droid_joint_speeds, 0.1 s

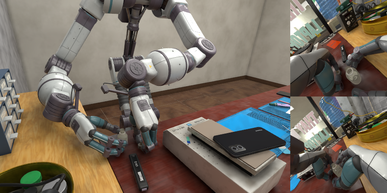R joints 10 34 7 98 95 -36 8, 624 -355 24, 31 86 -41, 94 -33 0, 52, tips 22 22 153, 34 95 155, 9 95 154. L joints 75 -3 -85 78 12 -83 84, 672 -294 -2, 6 0 -100, -100 -1 -6, 5, tips 24 -38 133, 27 -73 135, 8 -54 84. Torso joints 482. Camera 1063 -510 365, -81 45 -38, 48 88 2

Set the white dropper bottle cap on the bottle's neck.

[0.00, 0.00, 0.00, 0.00, 0.00, 0.00, 0.00, 0.56, 0.000, 0.000, 0.000, 0.000, -0.012, 0.000, 0.000, 0.000, 0.000, 0.00, 0.00, 0.00, 0.00, 0.00, 0.00, 0.00, 1.00, 0.000, 0.000, 0.000, 0.000, 0.000, 0.000, 0.000, 0.000, -0.020, 0.000]
